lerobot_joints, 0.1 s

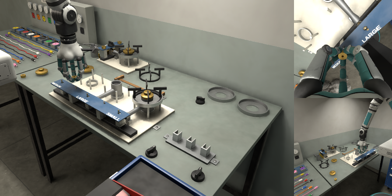R joints -6 27 132 0 20 -161, 435 42 121, 0 0 -100, -97 23 0, 20, tips 0 -18 147, 15 -5 146, 11 14 147, -11 16 147, -18 -6 147. Torso joints 787. Base. Camera -88 -809 589, 65 56 -51, 66 -75 0
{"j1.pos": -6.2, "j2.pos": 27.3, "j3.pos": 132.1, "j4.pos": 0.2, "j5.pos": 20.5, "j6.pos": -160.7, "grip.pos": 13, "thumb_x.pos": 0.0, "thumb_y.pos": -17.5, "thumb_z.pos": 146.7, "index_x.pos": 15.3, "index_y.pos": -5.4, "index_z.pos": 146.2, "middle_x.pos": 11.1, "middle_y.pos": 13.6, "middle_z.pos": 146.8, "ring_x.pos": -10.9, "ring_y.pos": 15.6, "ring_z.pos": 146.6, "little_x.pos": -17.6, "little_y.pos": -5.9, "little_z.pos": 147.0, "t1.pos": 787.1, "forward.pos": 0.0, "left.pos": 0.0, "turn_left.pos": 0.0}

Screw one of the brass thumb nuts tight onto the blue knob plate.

{"j1.pos": -5.8, "j2.pos": 27.5, "j3.pos": 132.6, "j4.pos": -0.1, "j5.pos": 19.9, "j6.pos": -160.6, "grip.pos": 3, "thumb_x.pos": 1.0, "thumb_y.pos": -8.4, "thumb_z.pos": 141.8, "index_x.pos": 8.1, "index_y.pos": -2.5, "index_z.pos": 142.3, "middle_x.pos": 2.1, "middle_y.pos": 2.5, "middle_z.pos": 139.8, "ring_x.pos": -5.8, "ring_y.pos": 5.5, "ring_z.pos": 141.6, "little_x.pos": -2.6, "little_y.pos": -1.8, "little_z.pos": 139.0, "t1.pos": 787.1, "forward.pos": 0.1, "left.pos": 0.0, "turn_left.pos": 0.0}
